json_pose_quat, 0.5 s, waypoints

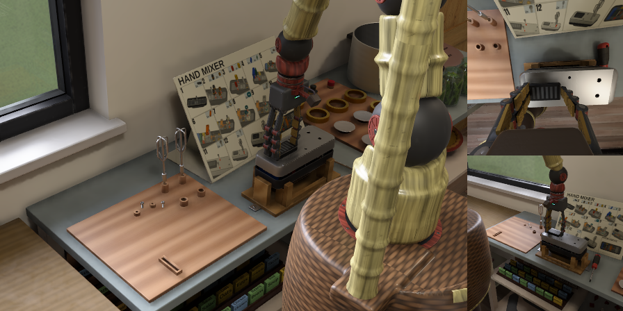R 467 -273 157, 0 0 -100, -8 -100 0, 69. Base. Camera -334 888 1038, 53 -64 -55, -75 -66 5
{"arm": {"position": [0.467, -0.273, 0.157], "rotation": [0.001, -0.999, 0.038, -0.002], "gripper": 0.069}, "base": [0.000, 0.000, 0.000]}

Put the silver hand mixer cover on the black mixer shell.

{"arm": {"position": [0.467, -0.274, 0.145], "rotation": [0.000, -0.999, 0.038, -0.002], "gripper": 0.061}}
